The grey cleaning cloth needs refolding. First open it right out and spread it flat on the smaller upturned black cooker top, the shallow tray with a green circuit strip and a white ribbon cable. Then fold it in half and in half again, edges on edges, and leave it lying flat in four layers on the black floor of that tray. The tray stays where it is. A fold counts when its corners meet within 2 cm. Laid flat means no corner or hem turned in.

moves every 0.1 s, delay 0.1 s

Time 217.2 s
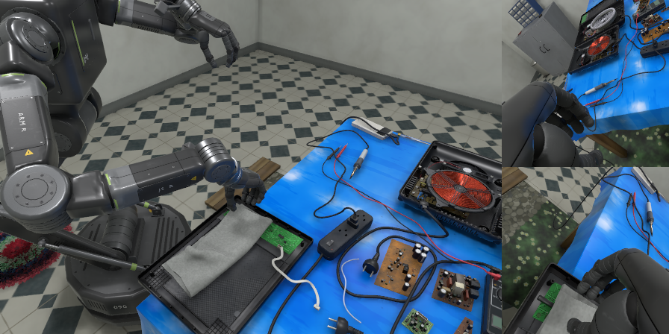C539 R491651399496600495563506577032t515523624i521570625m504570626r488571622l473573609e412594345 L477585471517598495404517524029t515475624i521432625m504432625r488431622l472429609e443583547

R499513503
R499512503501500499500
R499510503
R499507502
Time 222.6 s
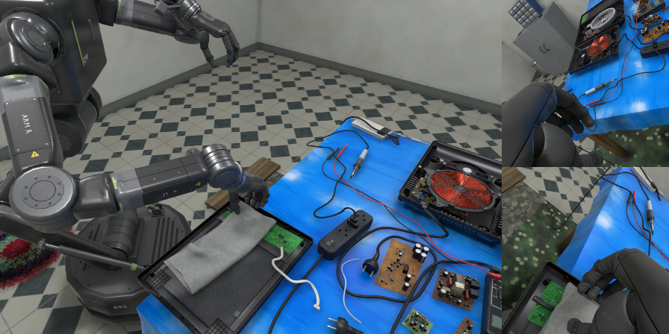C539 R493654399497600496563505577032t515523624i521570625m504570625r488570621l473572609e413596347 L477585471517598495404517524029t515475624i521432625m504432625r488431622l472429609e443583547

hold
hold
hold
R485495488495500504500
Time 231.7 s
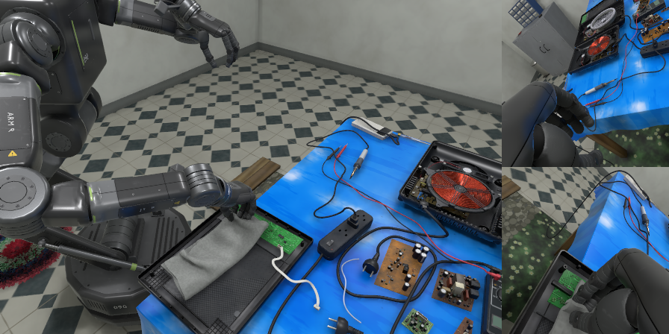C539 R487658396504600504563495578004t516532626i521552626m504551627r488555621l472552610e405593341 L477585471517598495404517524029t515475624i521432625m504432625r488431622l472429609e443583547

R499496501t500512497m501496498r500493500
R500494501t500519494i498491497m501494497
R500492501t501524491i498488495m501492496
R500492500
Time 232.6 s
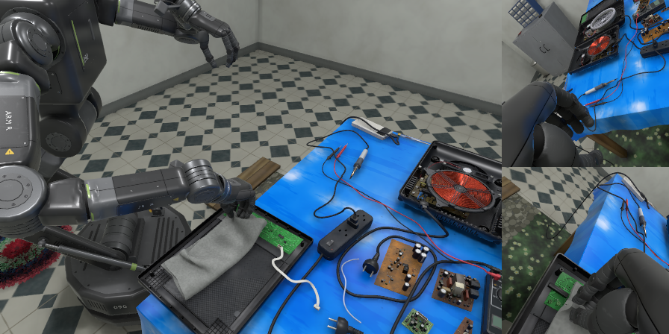C539 R487655396503600504563495578000t516535626i521550626m504548626r488547621l473549609e405591341 L477585471517598495404517524029t515475624i521432625m504432625r488431622l472429609e443583547

R502496500499500501500
R505492500498500502500
R507490501497500502500
R507491502496500502500
R506495504497500502500
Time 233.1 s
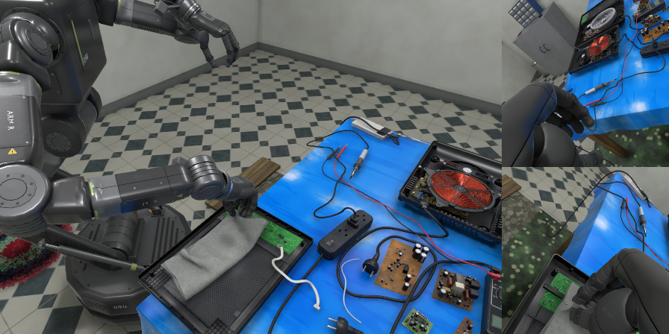C539 R489653395502600502563497578000t516535626i521550626m504548626r488547621l473549609e406591341 L477585471517598495404517524029t515475624i521432625m504432625r488431622l472429609e443583547

R506498505497500502500
R506500506498500502500
R506500507498500501500
R505501508498500501500
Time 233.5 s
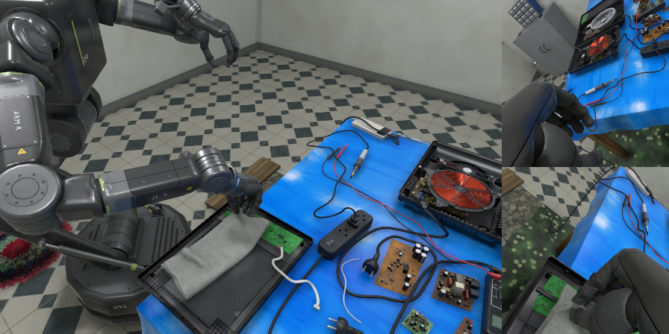C539 R492652397499600498563502578000t516535626i521550626m504548626r488547621l473549609e410593343 L477585471517598495404517524029t515475624i521432625m504432625r488431622l472429609e443583547

R505501507498500501500
R503500505498500501500
hold
hold
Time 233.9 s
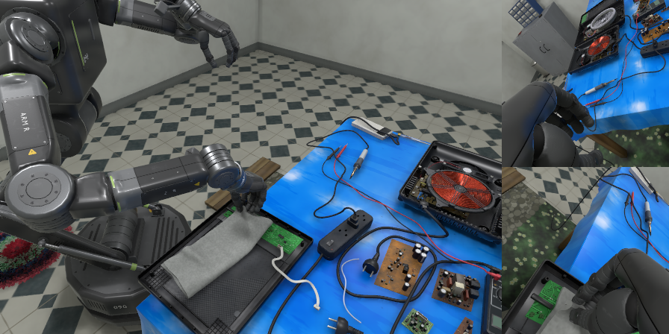C539 R494653399497600496563505578000t516535626i521550626m504548626r488547621l473549609e413595346 L477585471517598495404517524029t515475624i521432625m504432625r488431622l472429609e443583547

hold
R500501502
R501503504
R501505505
R501505506
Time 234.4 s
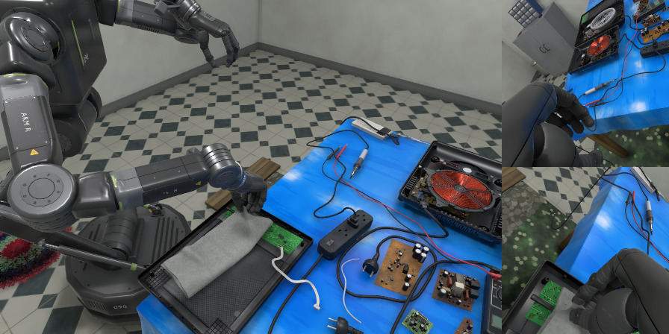C539 R494654399497600496563505578000t516535626i521550626m504548626r488547621l473549609e414595346 L477585471517598495404517524029t515475624i521432625m504432625r488431622l472429609e443583547

R500505505
R500504505
R500502503500500500500
hold
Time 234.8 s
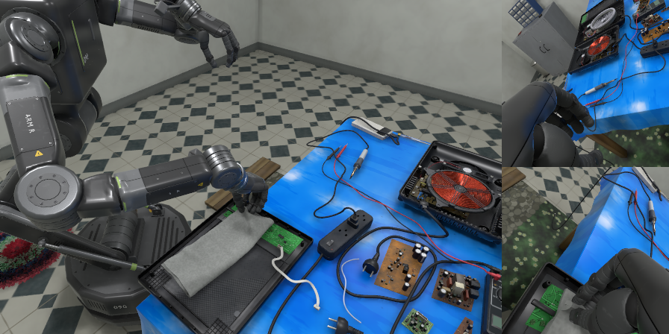C539 R494656401497600496563505578000t516535626i521550626m504548626r488547621l473549609e414597348 L477585471517598495404517524029t515475624i521432625m504432625r488431622l472429609e443583547

hold
hold
R499499502t500520493i499491497m500497498r500502501l499502500
R500499502t499507497i500503500m500508500r499511501l498511501
Rt499493499i500515501m500519500r499521501l498517501
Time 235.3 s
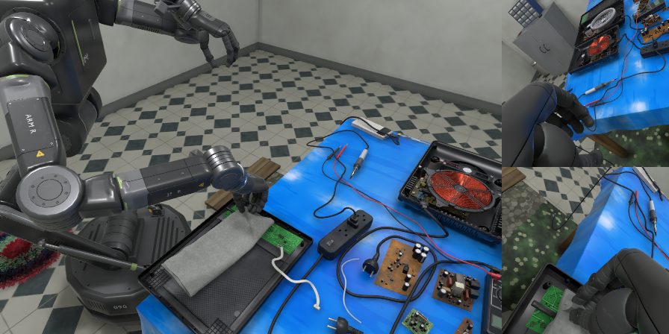C539 R495657402497600496563505578000t516535626i522550626m504548626r488548622l472550609e414597348 L477585471517598495404517524029t515475624i521432625m504432625r488431622l472429609e443583547

R500498502t499488499i499518500m500521500r500521500l500518500
Rt499485499i499515498m501516499l501511499
R500497502t499491500i499510499m500508500r501507499l501507499
R500497501t500497500i500505500m500502500l501506499
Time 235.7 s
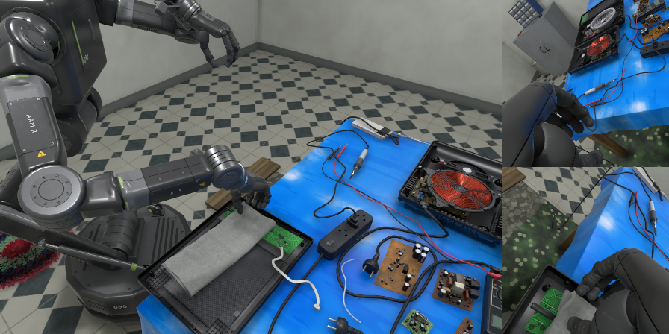C539 R495657402497600496563505578031t515523624i521568625m504570625r487570622l472569610e415597348 L477585471517598495404517524029t515475624i521432625m504432625r488431622l472429609e443583547

R500496501500500501500
R500493499499500502500t500501500
R501490498497500502500
R503489494496500503500
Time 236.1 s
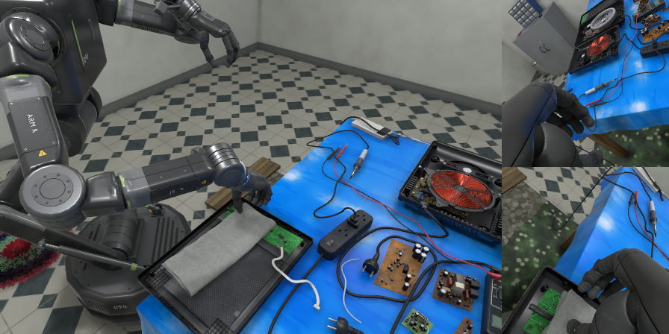C539 R495655402495600495563507578034t515522624i521572625m504571625r488572622l473574609e416597349 L477585471517598495404517524029t515475624i521432625m504432625r488431622l472429609e443583547

R505489492495500504500
R508491487493500506500
R511493485492500506500
R509495489494500504500
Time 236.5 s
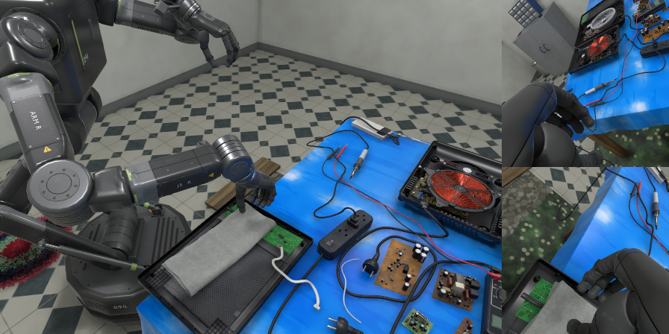C539 R497652398490599488562516577034t515522624i521572625m504571625r488572622l473574609e419595350 L477585471517598495404517524029t515475624i521432625m504432625r488431622l472429609e443583547

R504497496497500502500
hold
hold
R499499500
R491499492502502498500t500495500i500505500m500506500r500505500l500505500
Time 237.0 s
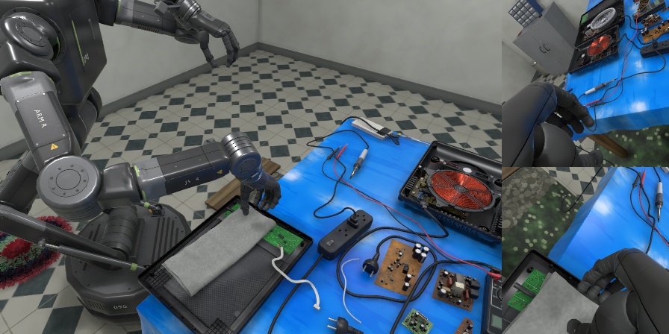C539 R499651395487598484561521576034t515522624i521572625m504571625r488572622l473574609e422595351 L477585471517598495404517524029t515475624i521432625m504432625r488431622l472429609e443583547

R476498477505504496500t500493500i500507500m500507500r500507500l500506500
R463499465507506493500l500506500
R458501460508506492500
R460505462508505492500
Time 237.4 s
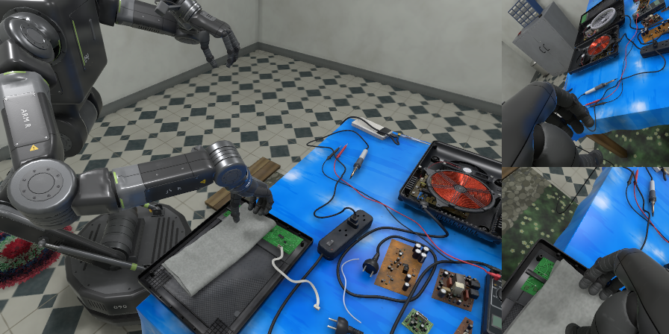C539 R492651388491599490566514574046t515517624i521578625m504578625r488578622l473580609e412591343 L478585471517598495404517524029t515475624i521432625m504432625r488431622l472429609e443583547

R464510464509504492500
R472513472507503494500
R482514482504502496500
R492513492
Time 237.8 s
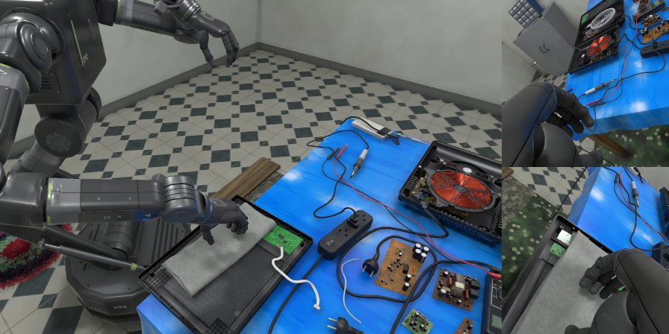C539 R479655375501600501570499571048t515515624i521578625m504578625r488579622l473581609e396577333 L477585471517598495404517524029t515475624i521432625m504432625r488431622l472429609e443583547

R497511497
R499509500
R499506501
R499504501
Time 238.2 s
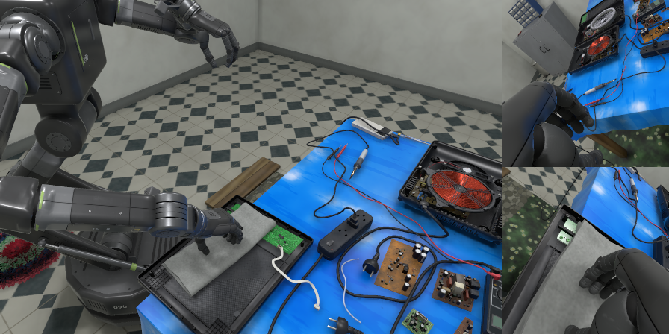C539 R477659373502600502571497570048t515515624i521578625m504578625r488579622l473581609e395577333 L477585471517598495404517524029t515475624i521432625m504432625r488431622l472429609e443583547

hold
hold
hold
R501499500
R503499499500499500500
